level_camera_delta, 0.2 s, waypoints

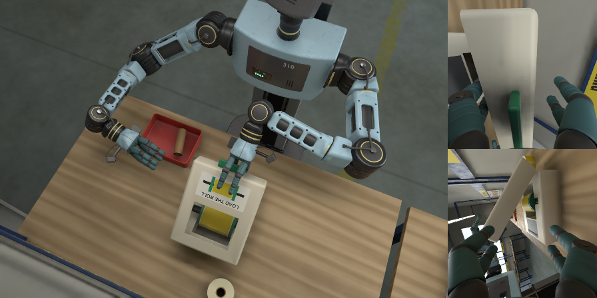R -193 1104 472, 82 32 -48, -23 94 24, 85, tips 18 -51 131, 19 50 131, -19 50 131, -19 -51 131. L 38 1037 376, -36 60 -71, -26 -80 -55, 102, tips 18 58 132, 19 -60 131, -19 -60 131, -19 51 133. Base. Camera 1315, 2 91 42, 100 -2 0

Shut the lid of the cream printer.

R500500501500500500499t500500500i500500500m500501500r500499500 L516554543501495498502t500502499r500509498 B500500500
